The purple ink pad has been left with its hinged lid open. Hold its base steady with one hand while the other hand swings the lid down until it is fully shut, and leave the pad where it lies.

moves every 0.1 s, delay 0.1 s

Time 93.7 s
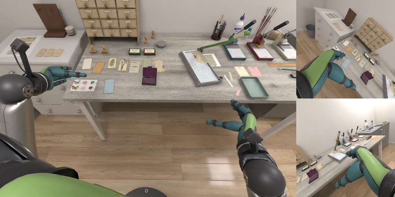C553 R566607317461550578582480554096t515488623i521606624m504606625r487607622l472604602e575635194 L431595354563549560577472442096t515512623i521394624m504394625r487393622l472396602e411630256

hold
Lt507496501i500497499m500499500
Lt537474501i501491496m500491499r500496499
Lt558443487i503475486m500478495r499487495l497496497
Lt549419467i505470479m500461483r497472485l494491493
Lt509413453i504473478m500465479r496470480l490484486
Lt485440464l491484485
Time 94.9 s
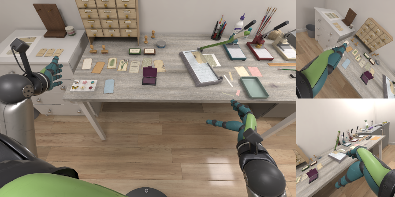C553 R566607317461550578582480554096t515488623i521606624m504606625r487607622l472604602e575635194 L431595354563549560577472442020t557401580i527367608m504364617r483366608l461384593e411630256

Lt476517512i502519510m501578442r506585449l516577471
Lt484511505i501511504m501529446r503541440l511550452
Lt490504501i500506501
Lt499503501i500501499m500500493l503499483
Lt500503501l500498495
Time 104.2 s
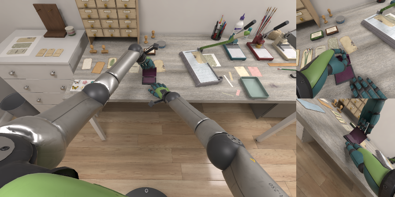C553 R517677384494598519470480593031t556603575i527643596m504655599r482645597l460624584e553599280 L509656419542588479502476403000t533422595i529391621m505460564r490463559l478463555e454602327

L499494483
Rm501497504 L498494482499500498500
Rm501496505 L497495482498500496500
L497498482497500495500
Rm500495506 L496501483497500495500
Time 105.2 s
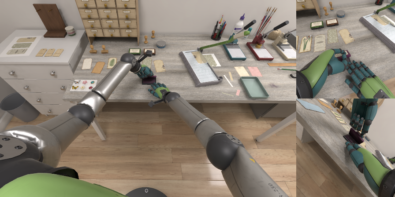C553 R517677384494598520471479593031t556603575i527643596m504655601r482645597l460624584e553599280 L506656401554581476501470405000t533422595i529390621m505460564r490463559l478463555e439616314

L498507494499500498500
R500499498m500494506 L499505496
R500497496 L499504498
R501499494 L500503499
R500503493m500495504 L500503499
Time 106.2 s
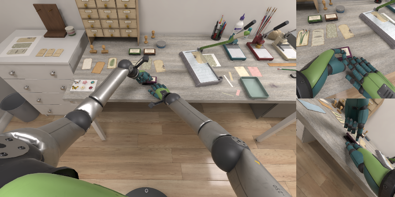C553 R517677383494598520470479593030t556603575i527643596m504653601r482645597l460624584e556601279 L504660398556579475500469405000t533422595i530390621m505460564r490463559l478463555e437618311

R500503499 L499509498
L500509498i497501501
Rm500495506 L500509498
L500505498
R500502498m500495507 L500500498i495502501
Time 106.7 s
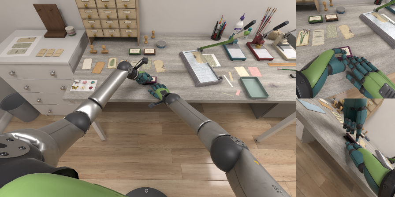C553 R517677383494598521471478593030t556603575i527643596m504653601r482645597l460624585e556601279 L504661398557579477500471404000t533422595i533389621m505460564r490463559l478463555e436619310

R500501495 L500494499
R501500493m500495506 L500489499i494503501
R500500494m501496504e509498501 L501491500i497502501
Rm501496504e504497502 Li501500500
Rm501495505
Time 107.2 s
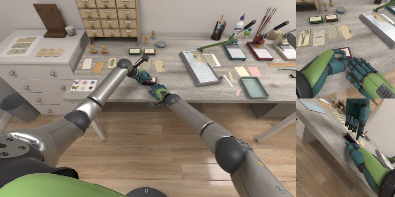C553 R517677381494598520470479593030t556603575i527643596m504654601r482645597l460624585e560601279 L504657397556579475500469405000t533422595i526391622m505460564r490463559l478463555e436618311

Rm501494506
hold
R500498499m500494507
R500495499
hold
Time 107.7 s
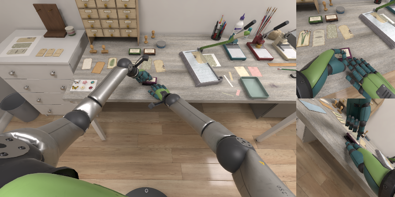C553 R517676381494598519470480593029t556603575i527643596m505652603r482645597l460624585e561601278 L504657397556579474500469405000t533422595i528391622m505460564r490463559l478463555e436618311

hold
R500501498
R500501496
R500502493
R499502492
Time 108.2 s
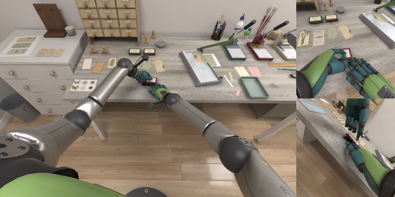C553 R517675380494598519470480593029t556603575i527643596m504651605r482645597l460624584e563602277 L504657397556579474500469405000t533422595i528391622m505460564r490463559l478463555e436618311

R499504494m500497502
R500507497m501498502
R500506500m501498502
R500503502
R500502503
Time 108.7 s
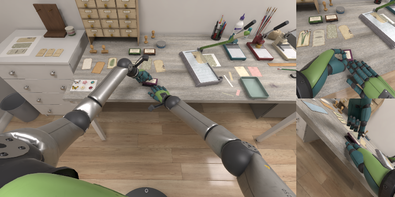C553 R516677378494598520470479593031t556603575i527643596m504654601r482645597l460624585e563603277 L504657397556579474500469405000t533422595i528391622m505460564r490463559l478463555e436618311

R501502502
Rm500495505
R500502500m500495506
Rm499495506
hold
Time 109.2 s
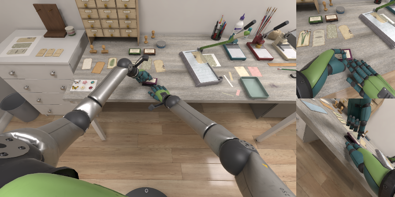C553 R516677379494598520470479593031t556603575i527643596m505655600r482645597l460624585e562602277 L504657397556579474500469405000t533422595i528391622m505460564r490463559l478463555e436618311

Rm499494507
hold
R500502501 L500500502
R501502502m499494506 L501499505499501500500
R501502503 L502499509499502501500
R501502504 L503500512
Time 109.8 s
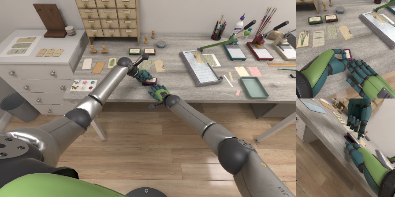C553 R516677381494598520470479593030t556603575i527643596m505654601r482645597l460624585e560602278 L505657399555579473499468405000t533422595i528391622m505460564r490463559l478463555e438616313

R501502504m499494507 L504501514500502501500
R501502503 L504503515499503502500
R501502501m499493507 L503504512499503502500
Rm499493507 L502506509500502502500
L501507505
